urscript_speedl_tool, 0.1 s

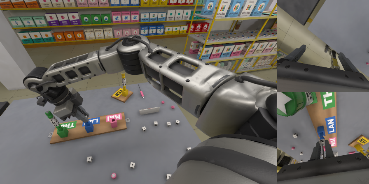R -219 395 302, 33 94 7, -22 0 98, 15. L -506 298 -51, 0 100 0, 77 0 63, 110. Base. Camera 500, 0 65 76, 100 0 0

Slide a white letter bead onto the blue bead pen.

speedl(in_tool([0.000, 0.000, 0.000, 0.00, 0.00, 0.00]), a=5) # right
rq_move(185) # right
speedl(in_tool([0.000, 0.000, 0.000, 0.00, 0.00, 0.00]), a=5) # left
rq_move(0) # left
set_base([0.000, 0.000, 0.00])
